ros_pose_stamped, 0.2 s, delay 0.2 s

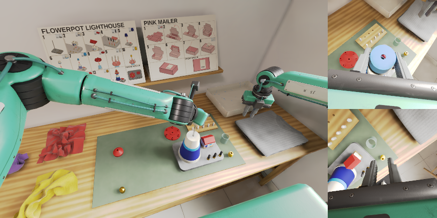R 506 -552 1041, 0 0 -100, -50 -87 0, 23. L 501 -271 1120, 42 -61 -67, -82 -57 0, 49. Base. Head -15 44. Camera 135 -25 1552, 70 -18 -69, -26 -97 0
right_pose: {position: {x: 0.5062, y: -0.5523, z: 1.0408}, orientation: {x: -0.966, y: 0.260, z: 0.002, w: 0.001}}
right_gripper: {position: 0.0229}
left_pose: {position: {x: 0.5009, y: -0.2709, z: 1.1198}, orientation: {x: 0.811, y: -0.423, z: 0.359, w: 0.188}}
left_gripper: {position: 0.0489}
base: {forward: 0.0000, left: 0.0000, turn_left: 0.000}
head: {pan: -0.259, tilt: 0.763}

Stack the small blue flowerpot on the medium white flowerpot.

right_pose: {position: {x: 0.5063, y: -0.5523, z: 1.0407}, orientation: {x: -0.966, y: 0.260, z: 0.002, w: 0.001}}
left_pose: {position: {x: 0.5009, y: -0.2706, z: 1.1075}, orientation: {x: 0.811, y: -0.422, z: 0.359, w: 0.187}}
left_gripper: {position: 0.0389}
base: {forward: 0.0000, left: 0.0001, turn_left: 0.000}
